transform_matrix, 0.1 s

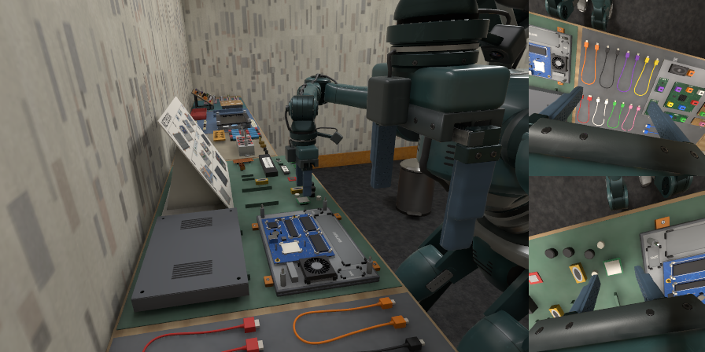R 363 -197 54, 1 0 -100, 0 100 0, 59. L 398 325 266, 0 0 -100, 0 100 0, 110. Base. Camera 570 576 407, -12 -92 -37, -99 15 -5
right matrix: -1.000 0.002 0.007 0.363 0.002 1.000 -0.001 -0.197 -0.007 -0.001 -1.000 0.054; gripper: 0.059
left matrix: -1.000 -0.001 0.001 0.398 -0.001 1.000 -0.001 0.325 -0.001 -0.001 -1.000 0.266; gripper: 0.110
base: 0.000 0.000 0.000

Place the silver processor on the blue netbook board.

right matrix: -1.000 0.002 0.005 0.362 0.002 1.000 -0.006 -0.203 -0.005 -0.006 -1.000 0.049
